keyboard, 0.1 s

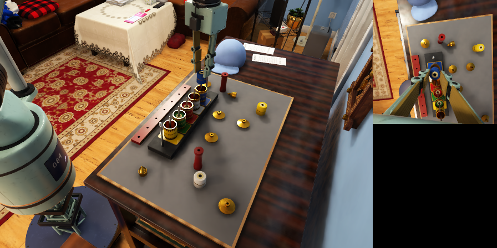R 63 517 814, 0 100 0, 72 0 -70, 36. Camera 707, 0 71 70, 100 0 0

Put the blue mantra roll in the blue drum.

> f11 x5
